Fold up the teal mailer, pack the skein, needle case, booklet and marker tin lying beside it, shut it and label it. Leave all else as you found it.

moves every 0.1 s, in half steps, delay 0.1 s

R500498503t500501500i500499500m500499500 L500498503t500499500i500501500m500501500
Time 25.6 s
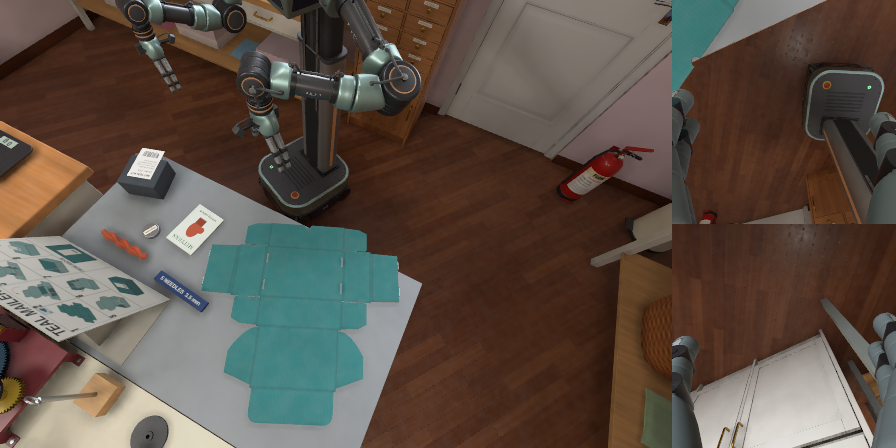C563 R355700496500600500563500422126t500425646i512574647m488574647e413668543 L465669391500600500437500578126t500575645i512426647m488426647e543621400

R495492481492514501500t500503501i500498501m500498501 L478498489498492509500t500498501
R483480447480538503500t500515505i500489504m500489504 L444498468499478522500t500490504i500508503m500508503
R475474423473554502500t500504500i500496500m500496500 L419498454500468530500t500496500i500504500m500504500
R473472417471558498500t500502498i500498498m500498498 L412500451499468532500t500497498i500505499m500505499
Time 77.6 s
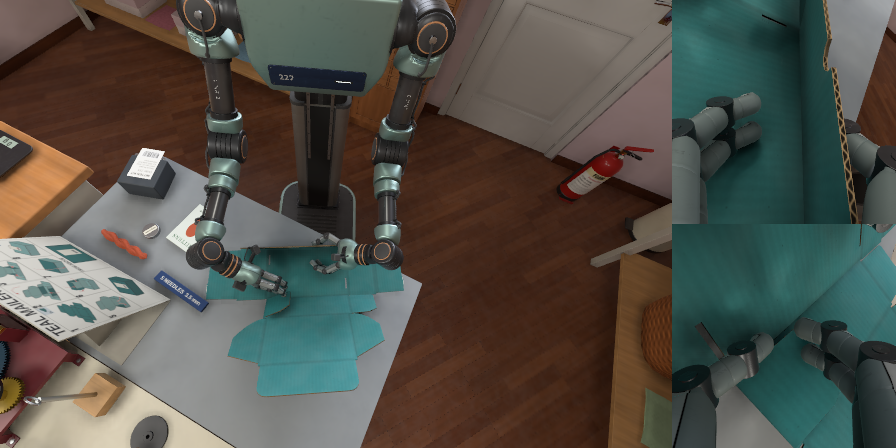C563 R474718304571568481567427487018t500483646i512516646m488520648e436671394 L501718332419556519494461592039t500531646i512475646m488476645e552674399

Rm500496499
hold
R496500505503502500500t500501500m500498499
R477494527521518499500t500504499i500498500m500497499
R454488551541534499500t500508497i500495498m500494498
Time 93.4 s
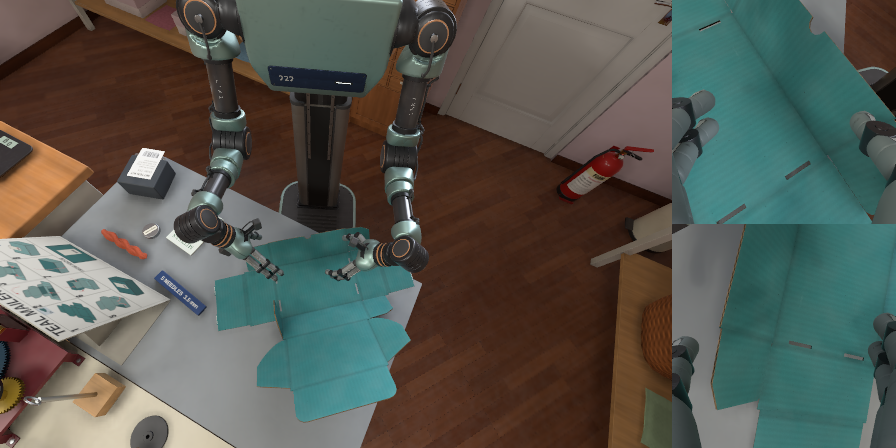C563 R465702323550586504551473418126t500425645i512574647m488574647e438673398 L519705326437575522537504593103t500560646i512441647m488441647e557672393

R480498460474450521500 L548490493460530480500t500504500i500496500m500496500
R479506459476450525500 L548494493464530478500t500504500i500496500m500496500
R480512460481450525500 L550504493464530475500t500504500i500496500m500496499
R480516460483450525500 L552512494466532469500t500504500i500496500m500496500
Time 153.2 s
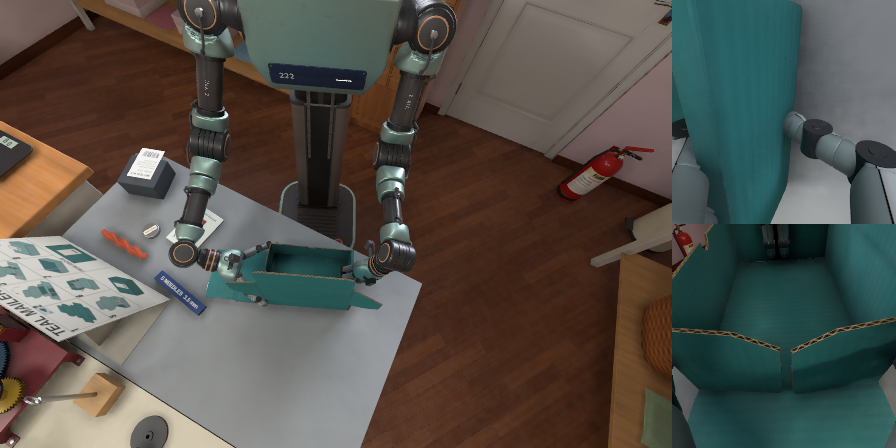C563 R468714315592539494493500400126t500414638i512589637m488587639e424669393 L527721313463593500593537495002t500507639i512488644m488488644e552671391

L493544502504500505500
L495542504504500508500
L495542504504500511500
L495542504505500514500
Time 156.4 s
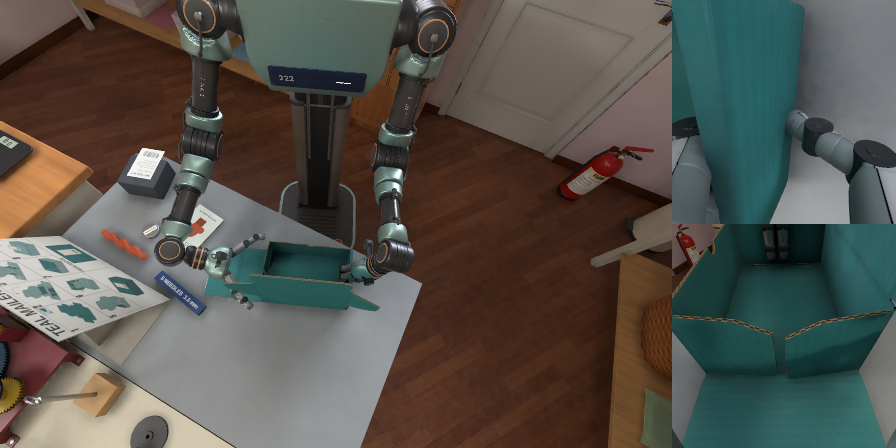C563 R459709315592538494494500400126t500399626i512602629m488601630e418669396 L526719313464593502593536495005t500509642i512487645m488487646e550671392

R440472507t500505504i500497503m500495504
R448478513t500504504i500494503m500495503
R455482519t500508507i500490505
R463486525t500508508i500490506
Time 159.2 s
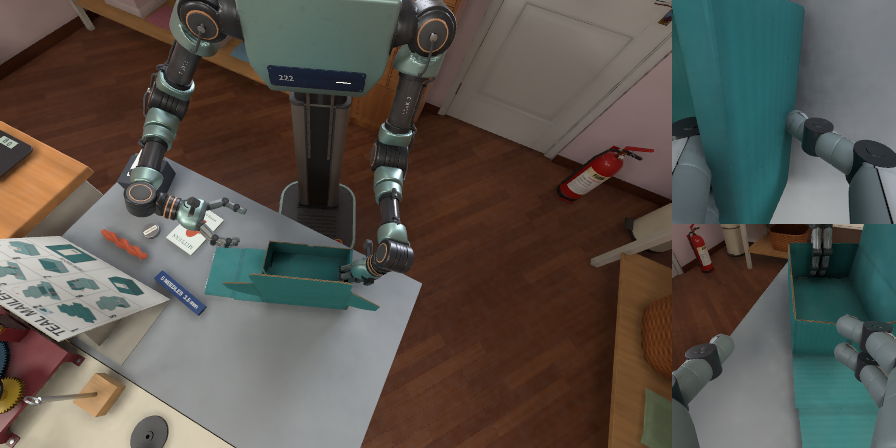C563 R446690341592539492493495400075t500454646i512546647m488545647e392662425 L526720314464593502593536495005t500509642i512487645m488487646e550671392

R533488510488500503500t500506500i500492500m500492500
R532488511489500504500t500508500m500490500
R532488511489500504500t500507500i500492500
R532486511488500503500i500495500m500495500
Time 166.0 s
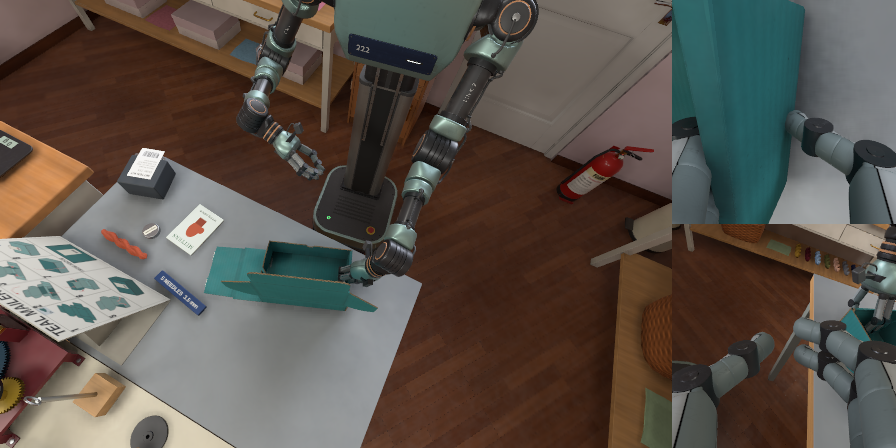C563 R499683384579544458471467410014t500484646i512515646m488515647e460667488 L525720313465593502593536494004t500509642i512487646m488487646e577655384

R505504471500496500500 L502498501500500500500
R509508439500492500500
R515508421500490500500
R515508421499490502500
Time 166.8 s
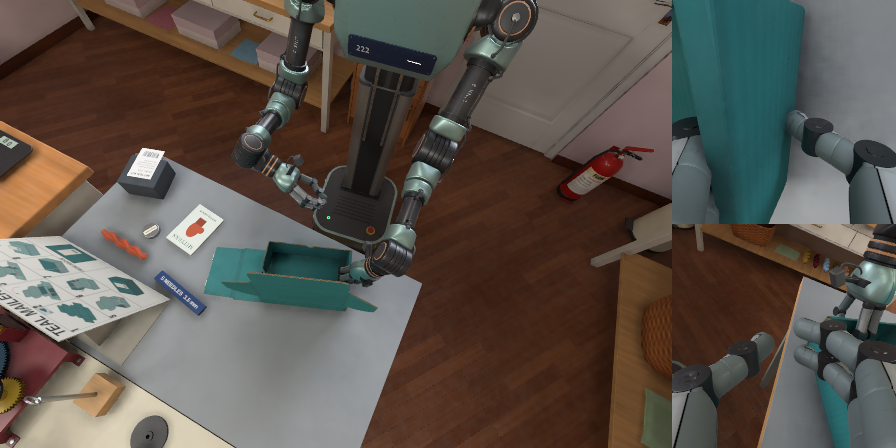C563 R502686360584543467481466408014t500484646i512515646m488515647e474675457 L525720313465594502593535494004t500509642i512487646m488487646e577655384

R512508424499492502500
R511510426499492502500
R511508426499490502500
R514508428499492502500
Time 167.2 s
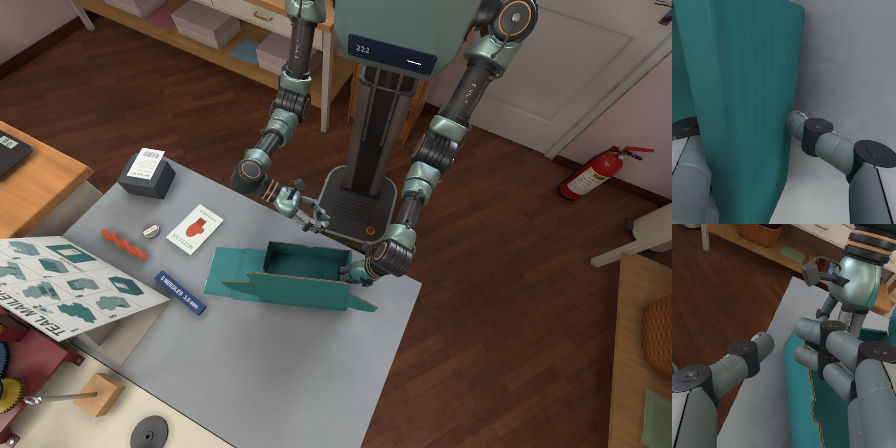C563 R505688344586544473487467407014t500484646i512515646m488515647e478671438 L525720313465594502593535494004t500509642i512487646m488487646e577655384

R523512437499494502500
R537516448502496501500
R552520464
R562522474499500502500
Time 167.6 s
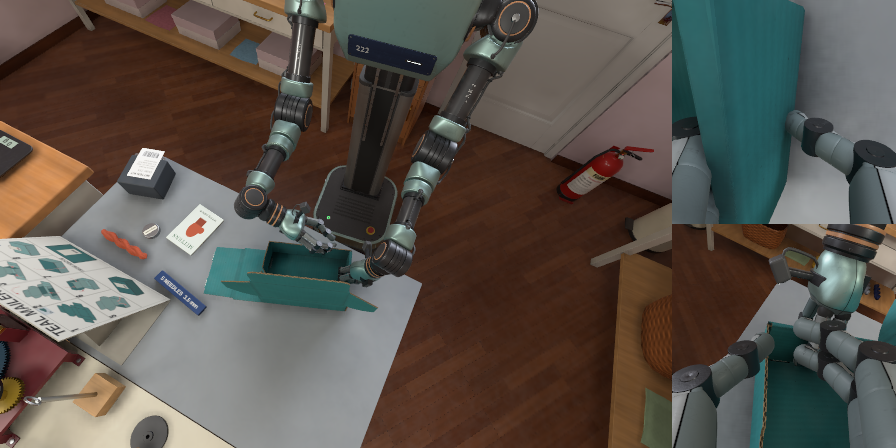C563 R511692330587544477492467406014t500484646i512515646m488515647e480663422 L525720313465594502593535494004t500509642i512487646m488487646e577655384

R563524480
R557524481
R534522488
R511518498
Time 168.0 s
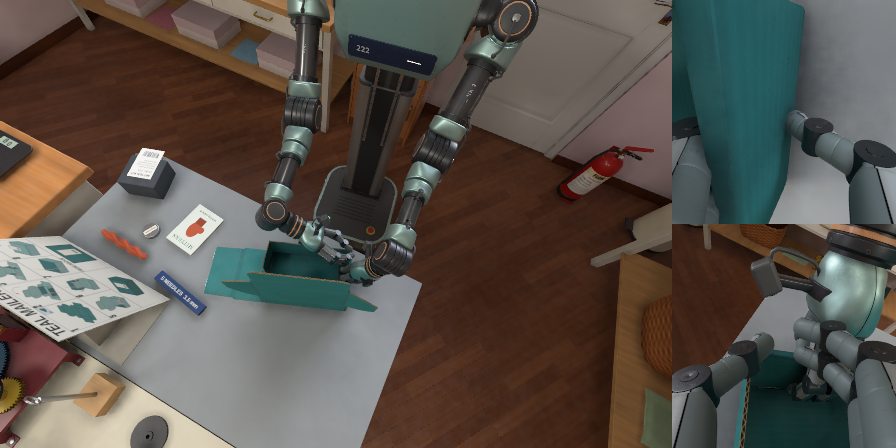C563 R523697326587544477492466406014t500484646i512515646m488515647e488661417 L525720313465594502593535494004t500509642i512487646m488487646e577655384

R500516503
R498516503
R499516502m500501500
R499520502
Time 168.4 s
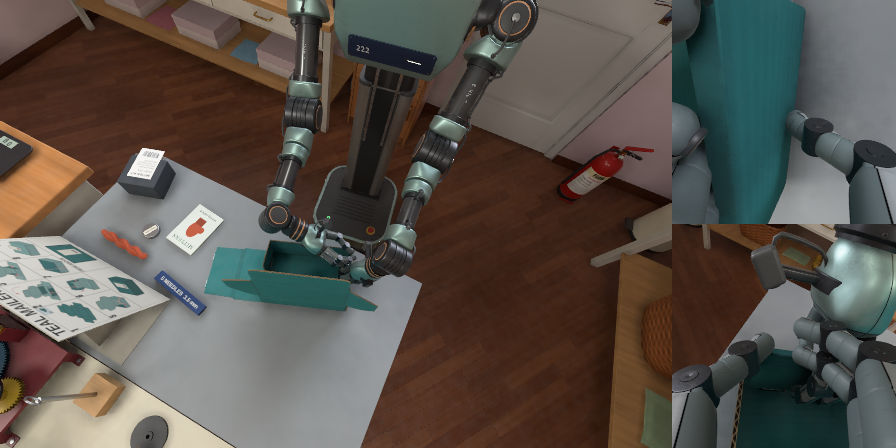C563 R524700326587544477492466406013t500484646i512515646m488514646e488660416 L525720313465594502593535494004t500509642i512487646m488487646e577655384

R499526502t500499500m500502500
R497532500
R497532500m500503501
Rt500497501
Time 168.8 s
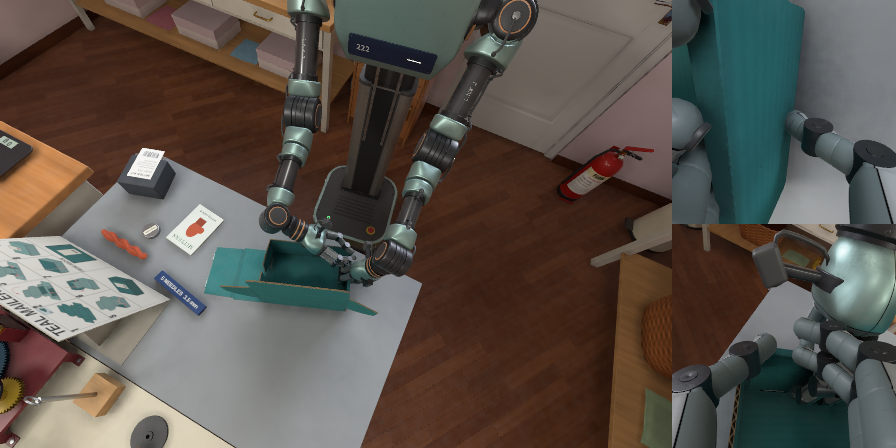C563 R524701326587542477492466406012t500486644i512515646m488514646e488659416 L525720313465594502593535494004t500508642i512487646m488487646e577655384

Rt500497502
Rt500496502
R497532500
R497534500t500495502m500504502
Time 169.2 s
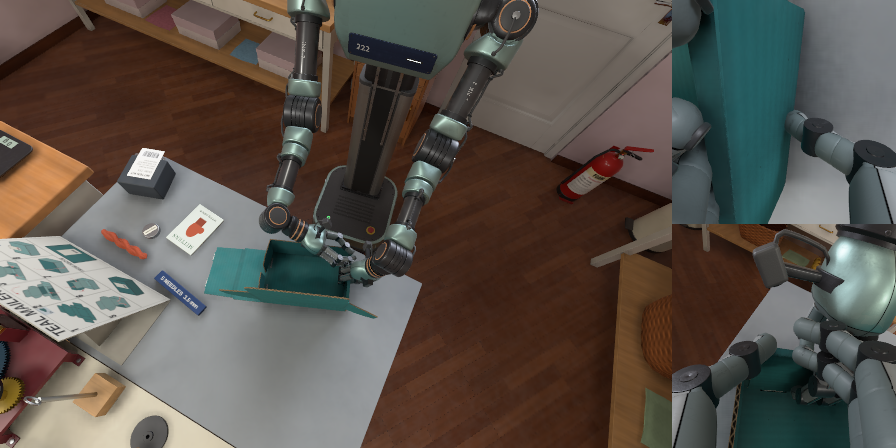C563 R524701326588542477492466407012t500486644i512515646m488514646e487659415 L525720313465594502593535494004t500508641i512487646m488486646e577654383

R497536500t500495503
R497540500
R497542500t500494503m500505502
hold
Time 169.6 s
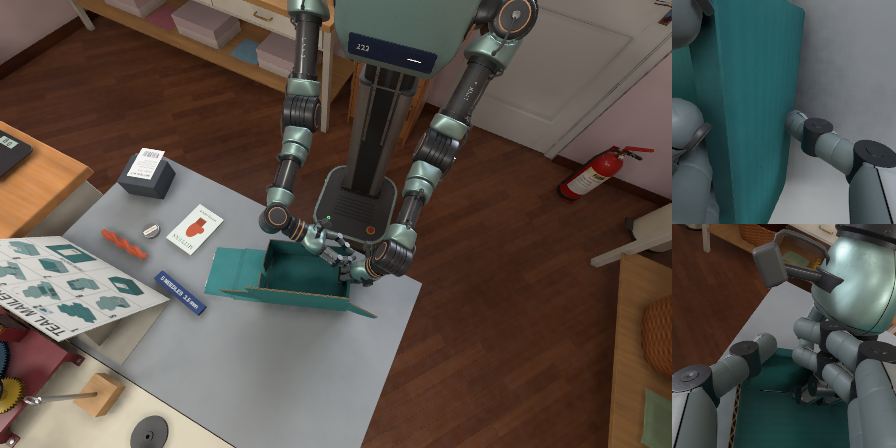C563 R524701326588542477492465407012t500486645i512515646m488514646e487659415 L525720313465594502593535494005t500508641i512487646m488486646e577654383

R498542499t500493503m500505502
hold
Rt500492503
Rm500506502
L499498502
Rt500491503m500506503 L499500502
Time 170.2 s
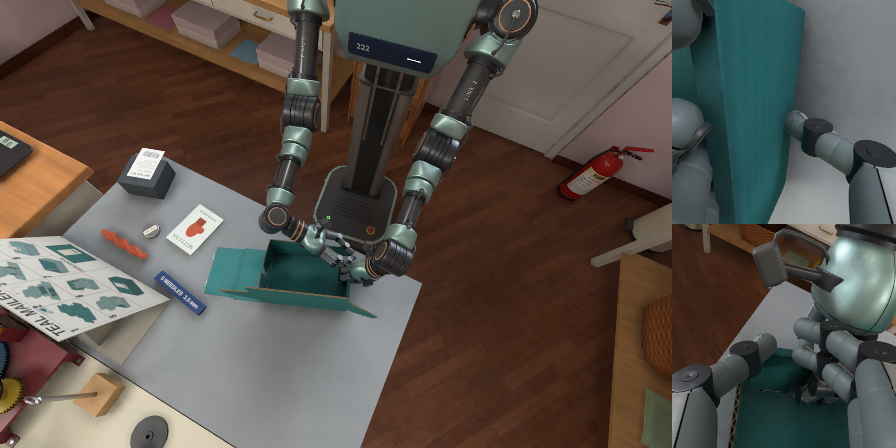C563 R524701326588542477492465407012t500486645i512515646m488514646e487658415 L525720313465594502593535494005t500508641i512487646m488486646e577654383

Rm500507503 L499504502
Rt500490504 L499506502
hold
Rm500508503 Lt500493498i500509496m500510496
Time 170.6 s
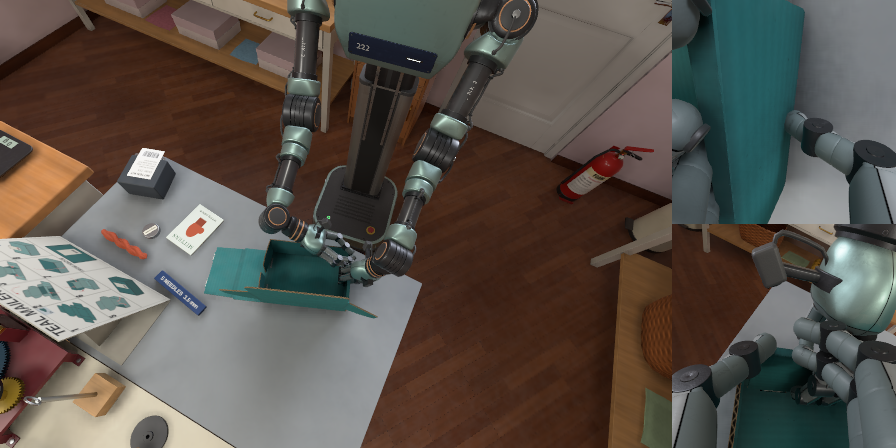C563 R524701326588542477492465407012t500486645i512515646m488514646e487658414 L525720313465594502593535494004t500508641i512487646m488486646e577654383

Rt500489504
hold
hold
R498526499t500488504
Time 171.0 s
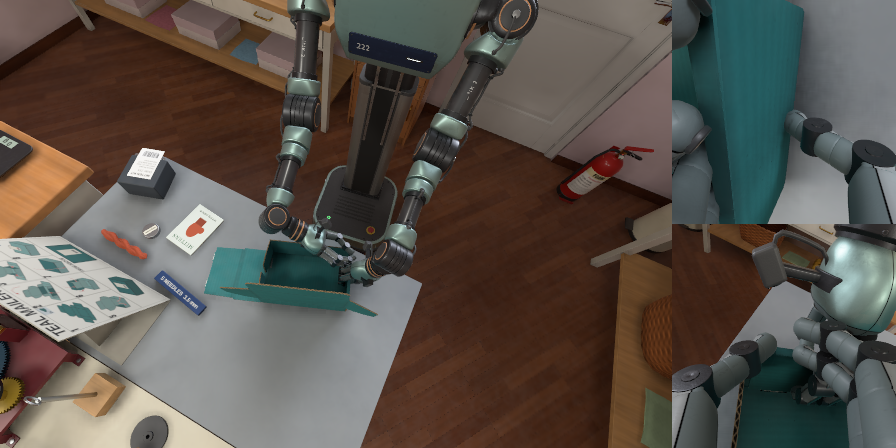C563 R524701326588542477492466406012t500486645i512515646m488514647e487658414 L526720313465594502593535494004t500508642i512487646m488486646e577654383

R498510499m500508502
R500492500t500487504
R498476503t500488503
R482466511
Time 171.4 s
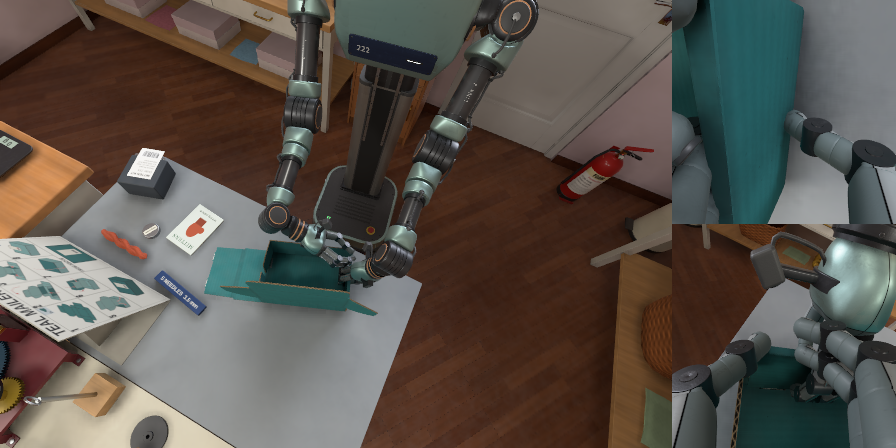C563 R523700325587544477492467406021t500478648i512515646m488517648e488660416 L525721312465594503593535494004t500508642i512487646m488486646e577655383

R462464517t500503498
R446470524t500509497m500496499
R437472527t500509497m500494498
R431474528
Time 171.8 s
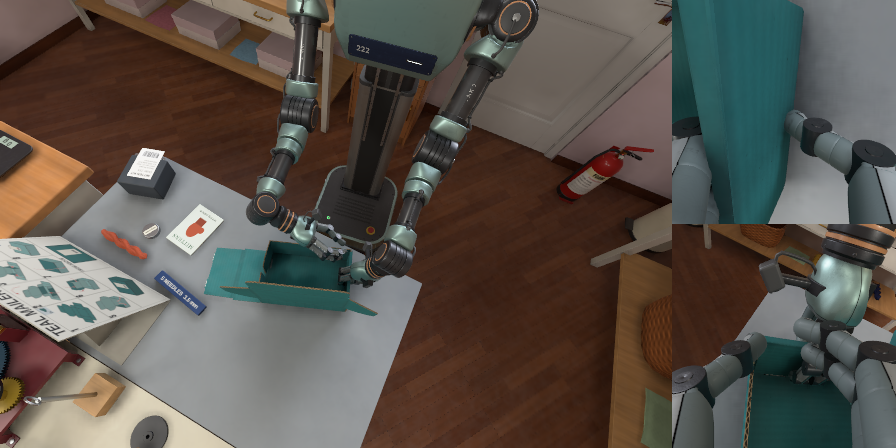C563 R515693329586545477492466406021t500480647i512515646m488519648e485662419 L525720312465594502593535494004t500508642i512487646m488486646e577655384

R430476530m500497499
R431478531
R431480531t500501500
R431480531
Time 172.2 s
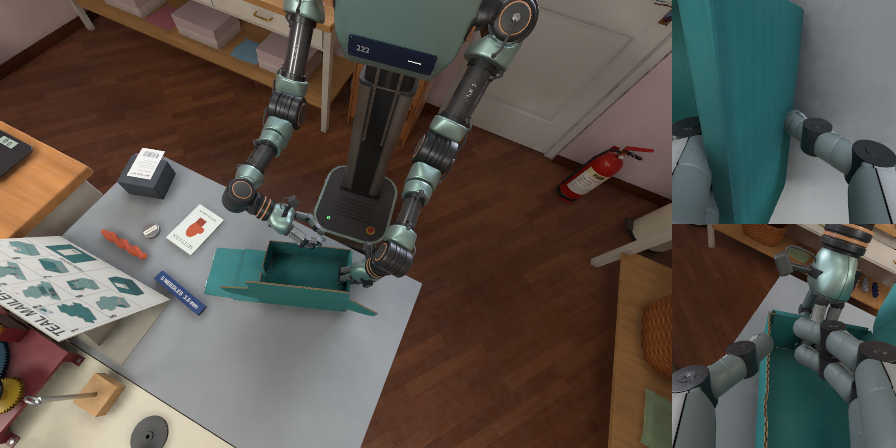C563 R500688335586545477492466406015t500483645i512515646m488516647e475664424 L525720312465594502593535494004t500508642i512487646m488486646e577655384

R430482530
R433482529
R431482531
R431482531
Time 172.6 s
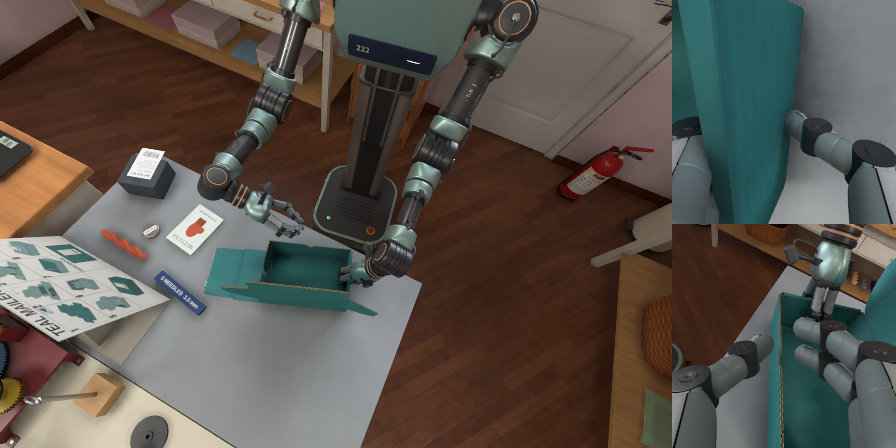C563 R485684341586544476492466406015t500484645i512515646m488515647e465663429 L525720312465594502593535494004t500508642i512487646m488486646e577655384

R431482531
R431482531
R437482530
R460488520
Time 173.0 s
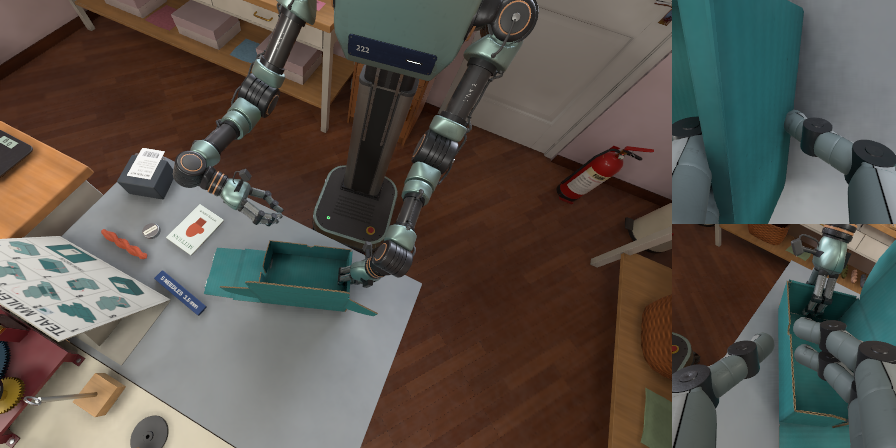C563 R471681348587544477492466406015t500484645i512515646m488515647e454660433 L525720312465594502593535494004t500508642i512487646m488486646e577655384

hold
hold
hold
hold
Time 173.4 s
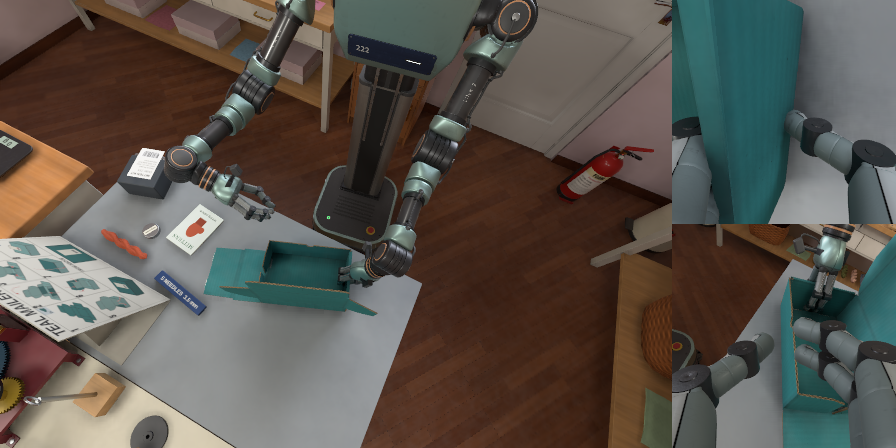C563 R467680349587544477492466406015t500484645i512515646m488515647e451659435 L525720312465594502593535494004t500508642i512487646m488486646e577655384

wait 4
R503498502 L501504506
L502504507 B501499501
L504504508 B503497502
L506504509 B504496503
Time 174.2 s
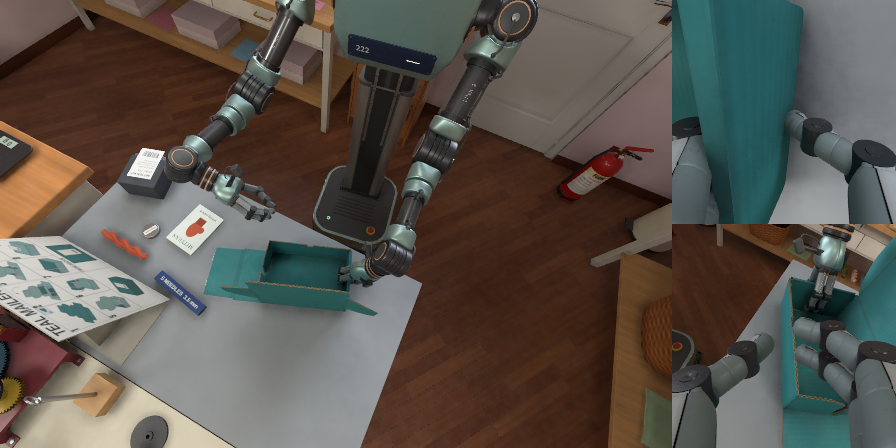C563 R467680349587544477492466406015t500484645i512515646m488515647e451659435 L525720313465594502593535494004t500508642i512487646m488486646e577655384

L504504511500502500500 B504496503
L506504512 B504495503
L508504513 B505494504
R502498501 L508504513502502501500 B506493505
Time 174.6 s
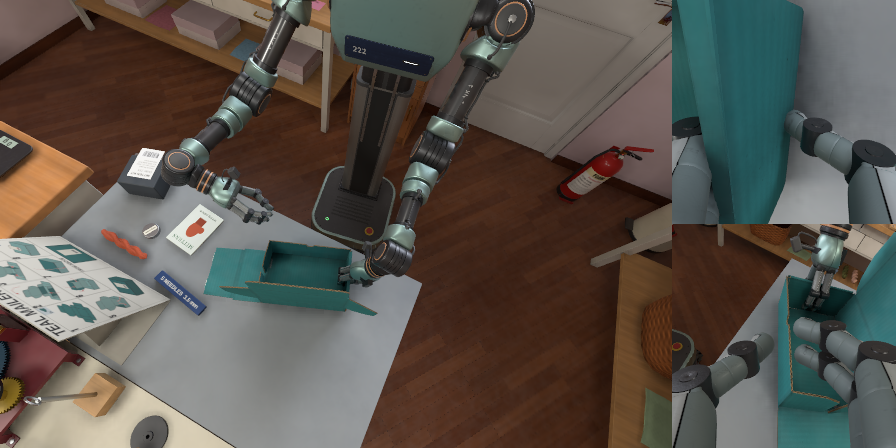C563 R466680347587544478493466406015t500484645i512515646m488515647e449659432 L525720313465594502593535494004t500508642i512487646m488486646e576657385

L508504516 B507493505
L509504517500504500500 B507493505
L509504517 B508492506
L511504518 B509491507
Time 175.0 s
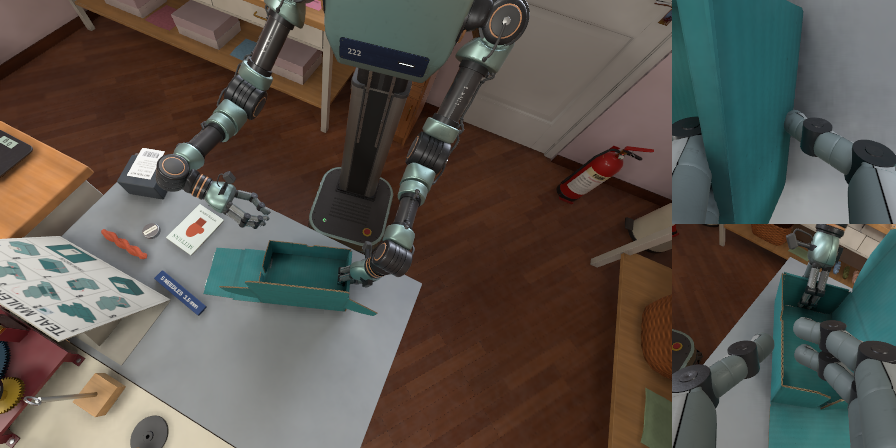C563 R464680343587544479494466406015t500484645i512515646m488515647e446659429 L525720313465594502593535494004t500508642i512487646m488486646e574659386

L513504520502502501500 B509490507
L513504520502504501500 B510489507
L514504521500504500500 B510489508
L513504522500504500500 B511489508
